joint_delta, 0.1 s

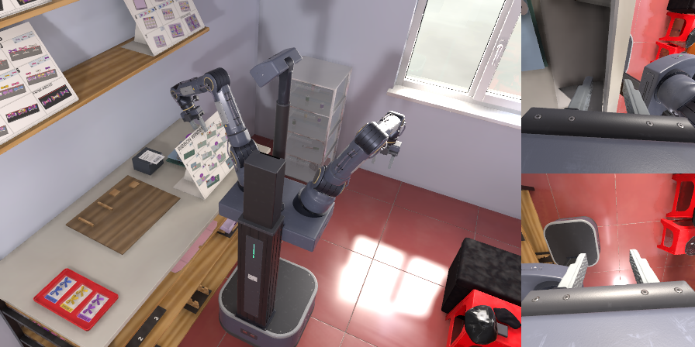R joints -16 -11 -29 112 -26 75 -6, 296 -365 306, 0 0 -100, -1 -100 0, 62. L joints 50 13 -25 89 9 89 -76, 186 516 246, 1 -50 -87, 1 -87 50, 44. Torso joints 536. Base. Camera -1273 -493 1441, 70 32 -64, 45 -89 4

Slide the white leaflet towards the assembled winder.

L503501499485500514499500 B500500500
